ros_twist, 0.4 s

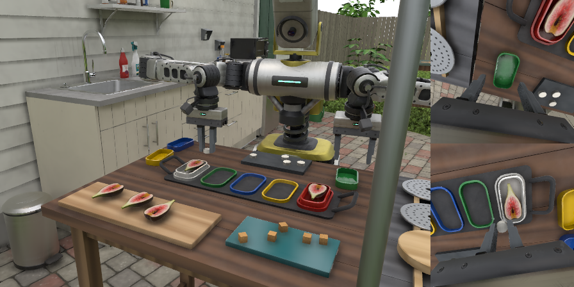R 379 -171 76, 0 1 -100, 0 -100 -1, 22. L 291 224 80, -18 0 -98, 2 -100 0, 70. Base. Camera 1248 250 407, -86 -39 -31, -41 91 0

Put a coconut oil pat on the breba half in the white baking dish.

right_twist: {linear: {x: 0.061, y: -0.071, z: -0.004}, angular: {x: 0.00, y: 0.01, z: -0.12}}
right_gripper: {position: 0.019}
left_twist: {linear: {x: -0.023, y: -0.018, z: -0.029}, angular: {x: -0.01, y: 0.07, z: 0.07}}
left_gripper: {position: 0.070}
cmd_vel: {linear: {x: 0.000, y: 0.000}, angular: {z: 0.000}}
